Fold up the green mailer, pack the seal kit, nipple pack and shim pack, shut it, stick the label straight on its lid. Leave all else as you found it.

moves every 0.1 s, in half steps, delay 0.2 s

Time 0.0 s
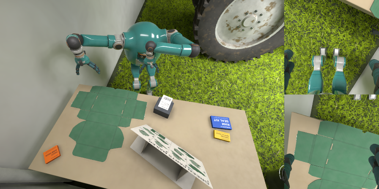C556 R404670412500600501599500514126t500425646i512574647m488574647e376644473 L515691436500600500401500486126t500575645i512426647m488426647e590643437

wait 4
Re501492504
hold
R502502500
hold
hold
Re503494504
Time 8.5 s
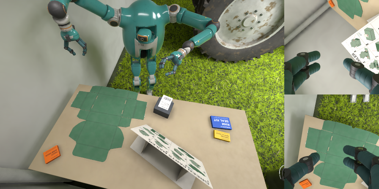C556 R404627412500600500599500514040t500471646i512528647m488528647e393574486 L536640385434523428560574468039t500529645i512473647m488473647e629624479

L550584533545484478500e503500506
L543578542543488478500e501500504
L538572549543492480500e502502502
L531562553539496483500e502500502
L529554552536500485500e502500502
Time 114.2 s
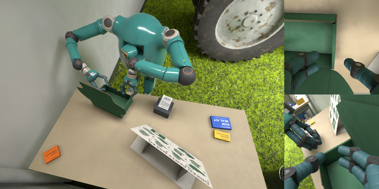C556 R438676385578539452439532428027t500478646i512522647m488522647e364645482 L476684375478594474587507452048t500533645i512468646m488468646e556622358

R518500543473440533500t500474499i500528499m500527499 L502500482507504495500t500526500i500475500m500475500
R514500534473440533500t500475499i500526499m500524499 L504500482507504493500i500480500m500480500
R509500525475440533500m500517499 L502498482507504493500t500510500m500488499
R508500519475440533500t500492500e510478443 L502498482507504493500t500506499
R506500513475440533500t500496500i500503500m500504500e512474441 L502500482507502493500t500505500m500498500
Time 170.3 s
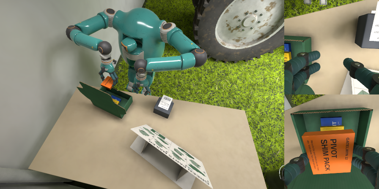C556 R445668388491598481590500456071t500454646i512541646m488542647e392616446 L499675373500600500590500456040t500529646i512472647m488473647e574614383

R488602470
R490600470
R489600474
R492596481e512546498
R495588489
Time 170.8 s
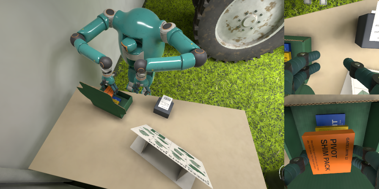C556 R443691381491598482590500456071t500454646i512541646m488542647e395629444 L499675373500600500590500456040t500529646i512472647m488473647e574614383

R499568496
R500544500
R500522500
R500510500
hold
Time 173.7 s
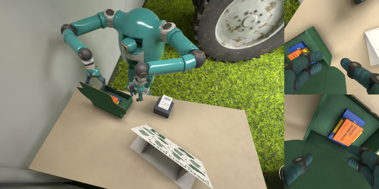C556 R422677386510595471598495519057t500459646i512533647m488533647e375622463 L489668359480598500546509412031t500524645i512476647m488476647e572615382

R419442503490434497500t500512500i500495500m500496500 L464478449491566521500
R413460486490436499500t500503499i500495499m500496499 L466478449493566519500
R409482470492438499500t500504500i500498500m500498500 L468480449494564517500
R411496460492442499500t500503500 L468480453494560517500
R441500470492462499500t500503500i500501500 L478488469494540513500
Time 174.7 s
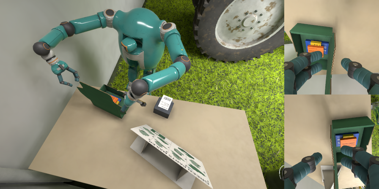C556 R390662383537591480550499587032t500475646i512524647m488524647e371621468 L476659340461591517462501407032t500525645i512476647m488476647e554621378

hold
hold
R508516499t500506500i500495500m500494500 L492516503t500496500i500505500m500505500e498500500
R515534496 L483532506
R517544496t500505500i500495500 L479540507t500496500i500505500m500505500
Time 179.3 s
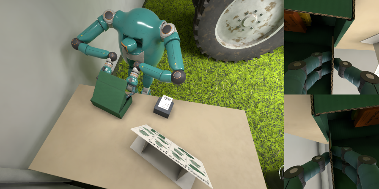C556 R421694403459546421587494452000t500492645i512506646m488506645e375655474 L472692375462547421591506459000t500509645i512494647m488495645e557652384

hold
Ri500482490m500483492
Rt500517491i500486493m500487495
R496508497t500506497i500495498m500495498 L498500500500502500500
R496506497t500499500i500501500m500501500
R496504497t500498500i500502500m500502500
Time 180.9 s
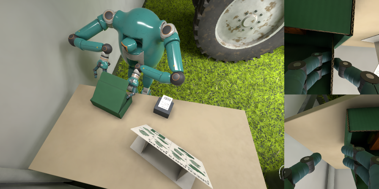C556 R413691419463581455585510449035t500473645i512525646m488527646e368646480 L472695377460541418591506459000t500509645i512494647m488495645e557656385

R499416480522490453500
R520414470517490452500i500505500
R535424466512492455500
R551440462507492461500e512490459
R564458460504494468500e519498448
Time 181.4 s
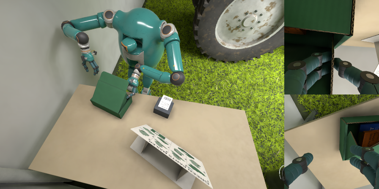C556 R409669416506597476589484457065t500458646i512540647m488540647e363629487 L472695376460541418591506459000t500509645i512494646m488495645e557656385

R577476456501496474500e526510441
R587488453499498480500
R591496454498500482500
R591496454496500481500
R591496454496500481500
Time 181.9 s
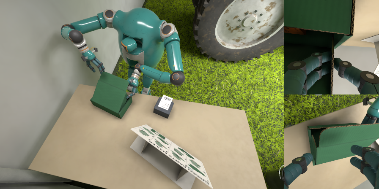C556 R427660405531593480584463460065t500458646i512541647m488540647e368630475 L472695376460541418591506459000t500509645i512494646m488495645e557656385

R587496455496500481500
R554496473
hold
R498500500
hold
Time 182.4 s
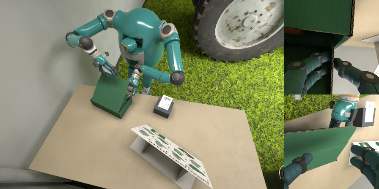C556 R450659394544587478578451461065t500458646i512541647m488540647e378634460 L472695376460541418591506459000t500508645i512494646m488495645e557656385

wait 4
Li500521488m500512495
hold
hold
R516516500
R532530500
R540536499
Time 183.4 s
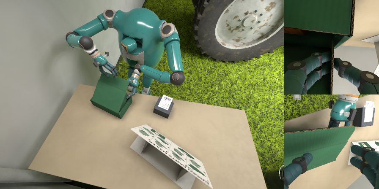C556 R450659394544587477578450461065t500458646i512541647m488540647e378634460 L472695377460541418591506459000t500508645i512494646m488495645e557656385

R538532501500502498500 Lt500482490i500516491m500509496
R524522503 Lt500494497i500506497m500503499
R508510503500500500500 Lt500501500i500499500m500499500
R503506504 Lt500502500i500498500m500498500
R503506504 L502498500503498496500t500499500i500499500m500499500
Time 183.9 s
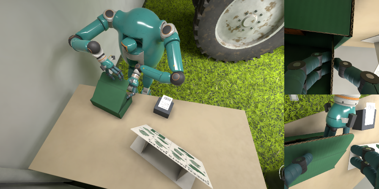C556 R458667394545587477577450460065t500458646i512541647m488540647e381639457 L472696377460542418591506459000t500509645i512494647m488494645e557656385

L512492516512494483500t500500499i500499500m500499500
L522486531524492471500t500503499i500496500m500496500
L534482529533492466500t500513500i500485500m500487501
L545478514537494465500t500519500i500481500m500482501
Rt500499500 L558476488540498469500t500513501m500485501
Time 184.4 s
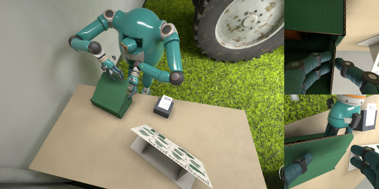C556 R459668395544587477577450461065t500458646i512541647m488540647e382639458 L475694380468553421593499462004t500513645i512492647m488492645e555654384

L569474465544500476500t500505500m500491500
L579472452545502478500
R500502500 L574470443547500484500t500504500i500495500m500498499
R501510506 L531468434552492507500t500512500i500487500m500487499
R503514508498500502500t500498500 L485468427553480527500t500520500i500480500m500480500
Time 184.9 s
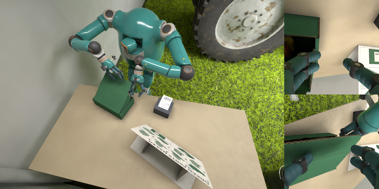C556 R459667395545587477577450461064t500459645i512541647m488540647e381639458 L491688377488584448591489460039t500528645i512473647m488472647e569639383

R505516511496500501500t500497500 L465468429552470533500t500520500i500480500m500481500
R505516511496500501500 L462472434550466531500e487498494
R505516511 L462480451547460524500
R505514511498500502500 L458486466545452514500
R505516511496500501500 L456494482544446504500
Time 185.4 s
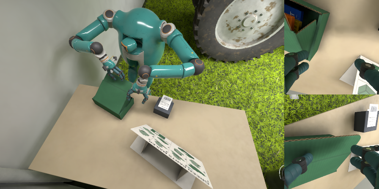C556 R460671397543587475578450462065t500458645i512541647m488540647e381642459 L488679358472596492595527486084t500551646i512450647m488450647e575631383

R505516511496500501500 L455498492543442496500
R505516511496500501500 L454500496543440492500
R505516511496500501500 L454500498543440492500
R505516511 L456502498543442492500
R505516509498502502500 L456502498543442492500
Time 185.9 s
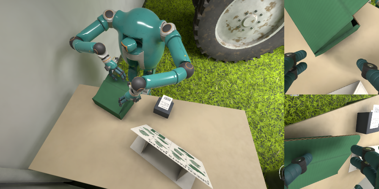C556 R461675400542586472579450464066t500458645i512541647m488540647e380644461 L477677355469594515589523540087t500553646i512449647m488449647e561634380

R505516509496500503500 L456502500543440492500
R507516511496500501500 L454500500543440492500
R505516511496500501500 L456502498543440492500e462504499
R505518509494500501500e495506505 L456502498543440492500
R505518509496500501500 L456502500543440492500
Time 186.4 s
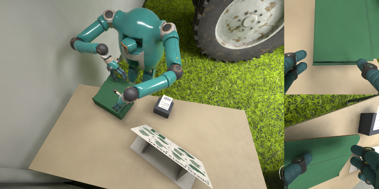C556 R462679403540586469580450465066t500457645i512541647m488540647e380646462 L464677355462586535553489584087t500553645i512449647m488449647e546637379

R505516509496500503500 L456500500543440492500
R505516509496500503500t500499501 L456500500543440492500
R505520509496500501500 L453504502540444491500
R505536511494500501500 L442520512525466495500
R506554513492500503500 L430534523
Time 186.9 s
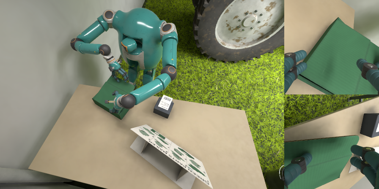C556 R464683405538586465581451468066t500457645i512541647m488540647e379648463 L452677355446572543500449586087t500553645i512449647m488449647e539640380

R506562513491500505500 L426542528
R507560511491500505500t500500499 L432540525
R505558511494500503500 L446540523
R505556511 L459540519
R503556506 L478542517
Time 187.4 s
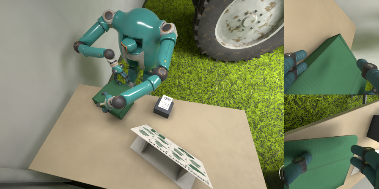C556 R465697408535584459583452472066t500457646i512541647m488540647e380657468 L434685360441569543487439578087t500553645i512449647m488449647e526645383

R502558502t500496501 L490542515
R500558500t500494501 L500542512
R498552498t500493501 L505538509e508514503
R496534497t500492501 L503524504
Rt500493501
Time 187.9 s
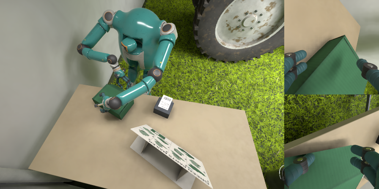C556 R466710410534584458583452472061t500462645i512541647m488540647e382665472 L428696365441569543487440579087t500553645i512449647m488449647e521650387

R497500496498500500500
hold
R498500498t500499500
Rt500501500
hold
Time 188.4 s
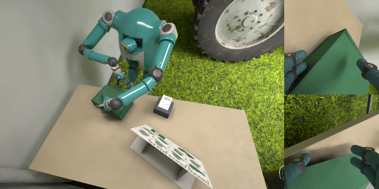C556 R466715410534584457583452472069t500455646i512541647m488540647e382667474 L429699365441569542487440579087t500553645i512449647m488448646e522651387

R502500488500502500500t500501500
R506498471500506500500t500501500
R505492460498508500500 L502500500
R501480462498506500500t500502500 L502500500502502498500m500503501
R494470467t500503500 Lm500505501
R490462472 L501502504502502500500m500507501
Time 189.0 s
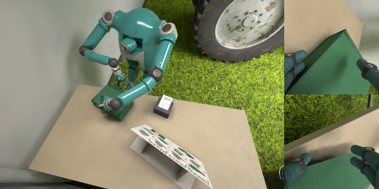C556 R467715406532584456582452468068t500455646i512541647m488540647e385668471 L428699365441569542487441579089t500553645i512449647m488445646e522651387

R489458476t500503500 L501502504502502500500m500508501
R489456478t500503500 L502502502502502498500m500509501
R490456481500498500500 L499500504502502498500m500509501
R492456483 L499500504m500509501
R490462481504498497500 L500498502502502500500m500510501
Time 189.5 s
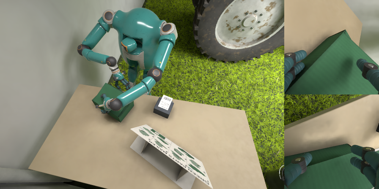C556 R465705399532584456581452467066t500457646i512541647m488540647e384662466 L429699365442569543489440580089t500553646i512449647m488445646e520650387

R487470474511498493500 Lm500510501
R482484467519500490500 Lm500510501
R481494463526500485500t500502499 L499498504502502500500
R486490470522498487500 Lm500510500
R494470485507498493500
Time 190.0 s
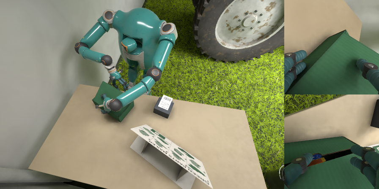C556 R462698394536586463579451463065t500458646i512541647m488540647e383655462 L429699365443569544490440580088t500553646i512449647m488447647e519650387

R499456496496498499500
R500454500494500503500t500499500 Lm500508500
R500468500493500505500 L499502504498500500500
R500494502491500507500t500499501 L501504504494500501500t500499500m500505500
R502512502489498507500t500499501 L503504504491500505500
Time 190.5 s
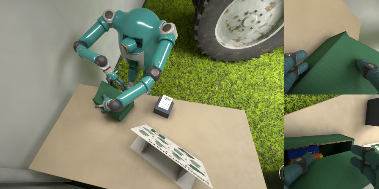C556 R460690391540586469576450459064t500460645i512541647m488540647e384651460 L429698365443568545491440579086t500553645i512449647m488451647e519649387

R501516504489498507500t500498501 L503506506489500505500m500503500
R503520506485500508500 L503506506487502506500m500502500
R505528509480500511500t500498500 L505508509485502508500
R506526513478500513500 L505510511483500510500m500501501
R511514520476500513500 L505512511481500510500t500498501m500500501
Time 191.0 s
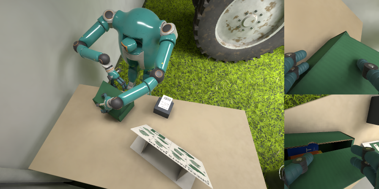C556 R461693392535585461580451464065t500459646i512541647m488540647e383652461 L429699366440569540493446584086t500553645i512449647m488452647e525652386

R511506520480498511500 L505512509483500508500m500499501
Rt500499500 L501508506m500499500
R502500502498500502500 Lt500499500m500499499
R500500500 L500506502498502500500m500499499
Lm500499499
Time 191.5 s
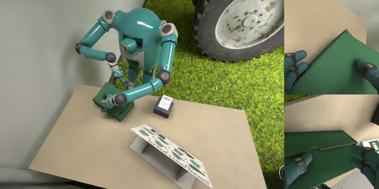C556 R463696395527581447585454473066t500458646i512541647m488540647e383657464 L430700367434569531496457590085t500552646i512449647m488451647e534655385

Lm500498500
R508496499498504500500 L503506504494504501500
R525490497496510501500t500500499 L509510507485512508500
R532482502496512503500t500501500 L513514508478514513500
R531474510496508503500 L513516506474510515500
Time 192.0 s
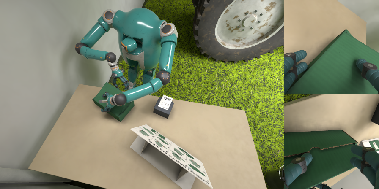C556 R464696395525580446584454471066t500457646i512541647m488540647e385658462 L430701367434569530499459591086t500552646i512449647m488449647e536656385

R526470520496504503500 L509516507474506517500t500499500
R521466525 L507516507474502517500t500500499e544518506
R515472520 L505512507478500513500e534512505
R507486509 L503508504t500501500e518506502
R502498502 L500492500500502498500
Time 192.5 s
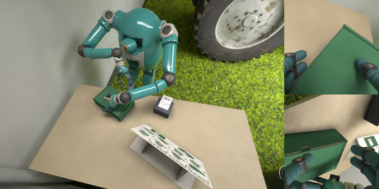C556 R471689399520579442583455468065t500458646i512541647m488540647e390657457 L432704369427565521508478597086t500552645i512449647m488448647e544660387

L497462494509502491500
L490430485513500490500
L490420483514500488500
L491440489511500491500
L495472495506500497500
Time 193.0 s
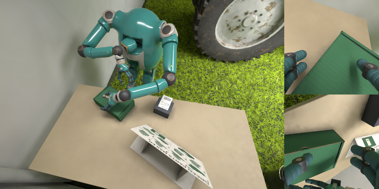C556 R472687400520579442583455468065t500458646i512541647m488541647e390657456 L432696367428566522508476597087t500553645i512449647m488448647e543656384

hold
hold
hold
L500500500
Lt500495500i500504500m500504500
Lt500487500i500512500m500512500
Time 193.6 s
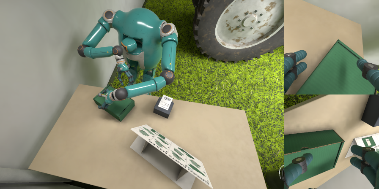C556 R472687400520579442583455468065t500458646i512541647m488541647e390657456 L431688366431567526507470595087t500553645i512449647m488448647e539651383

hold
Li500512500m500512500
Lt500496500i500512500m500512500
Lt500495500i500512500m500512500
Lt500489500i500512500m500512500
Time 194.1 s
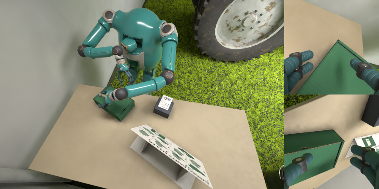C556 R472687400520579442583455468065t500458646i512541647m488541647e390657456 L431688366431567526507470595061t500540645i512462647m488462647e539651383

Lt500488500i500512500m500512500
Lt500488500i500506500m500511500
Lt500489500i500506500m500506500
Lt500497499i500504499m500503499
Lt500491497i500511497m500509497
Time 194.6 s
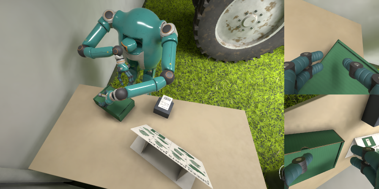C556 R472687400520579442583455468065t500458646i512541647m488541647e390657456 L431688366431567526507470595030t500526645i512478647m488479647e539651383

Lt500498499i500502499m500502499
Lt500492498i500505499m500505499
Lt500501502i500497502m500497502
Lt500499500i500501500m500501500
Lt500503502i500497501m500497501
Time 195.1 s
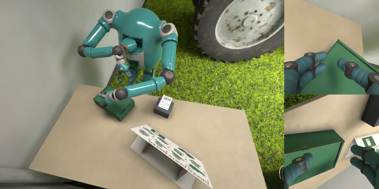C556 R472687400520579442583455468065t500458646i512541647m488541647e390657456 L431688366431567526507470595017t500518644i512484646m488484646e539651383

hold
Lm500497501
B499500501
Li500499500m500499500 B493500510
B480500527
B466500544
B456500556
B452499561
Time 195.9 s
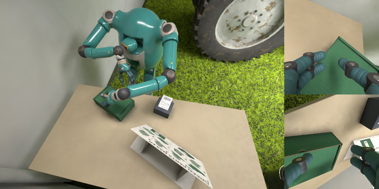C556 R476688401523579443584455471065t500458646i512541647m488540647e393657456 L436689366430567524504470595021t500520646i512482646m488482647e545651388

B454499560
B461499551
B473500537
B487500519
R499502494500500500500
